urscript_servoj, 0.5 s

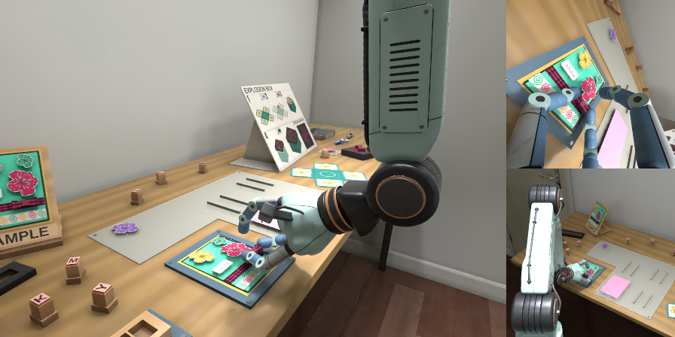R joints -24 45 135 32 -62 61, 466 103 39, 81 -13 -57, 15 -90 41, 35, tips 0 -26 146, 21 12 146, -23 13 147. Torso joints 286. Base. Camera 288 511 308, 38 -87 -31, -91 -41 2
servoj([-0.4200, 0.7935, 2.3517, 0.5635, -1.0907, 1.0695])
rq_move(193)
set_thumb([0.000, -0.026, 0.146])
set_index([0.021, 0.012, 0.146])
set_middle([-0.023, 0.013, 0.147])
set_torso([0.286])
set_base([0.000, 0.000, 0.0000])

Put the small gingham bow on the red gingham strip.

servoj([-0.4233, 0.8188, 2.3334, 0.5650, -1.0969, 1.0739])
rq_move(198)
set_thumb([0.000, -0.025, 0.146])
set_index([0.020, 0.011, 0.146])
set_middle([-0.022, 0.011, 0.146])
